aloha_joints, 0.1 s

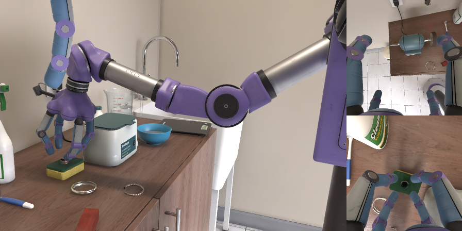R joints 48 -17 59 133 114 -90, 771 -65 76, 23 7 -97, -46 -87 -17, 50, tips 0 -35 179, 35 0 179, 0 35 179, -35 0 179. L joints 21 120 133 -105 83 -28, 471 416 425, 49 18 -85, 64 -74 21, 195, tips 0 110 179, 110 0 179, 0 -110 179, -110 0 179. Camera 95 673 442, 40 -88 -26, -90 -43 5
[0.373, 2.097, 2.319, -1.837, 1.457, -0.494, 1.00, 0.000, 0.110, 0.179, 0.110, 0.000, 0.179, 0.000, -0.110, 0.179, -0.110, 0.000, 0.179, 0.829, -0.290, 1.022, 2.314, 1.993, -1.570, 0.26, 0.000, -0.035, 0.179, 0.035, 0.000, 0.179, 0.000, 0.035, 0.179, -0.035, 0.000, 0.179]

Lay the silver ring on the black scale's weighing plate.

[0.374, 2.095, 2.319, -1.839, 1.460, -0.495, 1.00, 0.000, 0.110, 0.179, 0.110, 0.000, 0.179, 0.000, -0.110, 0.179, -0.110, 0.000, 0.179, 0.892, -0.284, 0.930, 2.351, 1.952, -1.532, 0.26, 0.000, -0.036, 0.179, 0.035, 0.000, 0.179, 0.000, 0.035, 0.179, -0.035, 0.000, 0.179]
